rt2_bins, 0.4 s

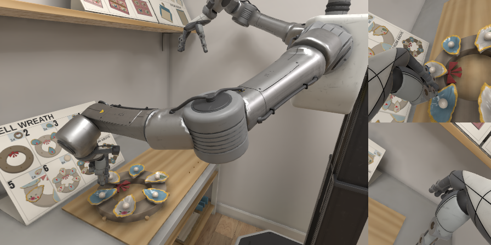R 561 16 1312, 0 0 -100, 100 0 0, 104, tips 9 -10 133, 25 112 135, 7 113 135, -11 113 131. L 603 527 914, 1 1 -100, -61 79 0, 0, tips 18 -45 134, 26 -54 135, 7 -53 134, -11 -44 67. Base. Camera 101 905 1336, 45 -82 -35, -87 -49 3

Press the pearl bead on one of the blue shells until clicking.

0 129 128 128 128 128 128 0 128 128 128 128 128 128 128 128 128 128 128 128 121 138 108 128 128 128 255 127 134 130 128 126 129 128 125 129 128 127 125 128 128 128
